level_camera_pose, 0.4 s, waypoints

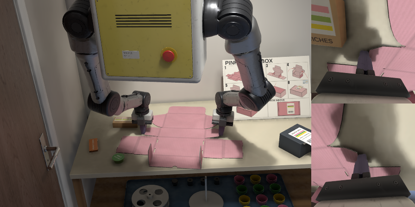R 232 1005 1512, -10 100 2, 98 10 -18, 0. L -133 1015 1577, -1 100 0, 99 1 -17, 0. Base. Camera 1028, -4 48 87, 100 7 0
R558751628490600502598510482000 L467754644499600500599501483000 B500500500

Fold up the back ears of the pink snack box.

R550743629471595505594530483000 L468754644500600500598500483000
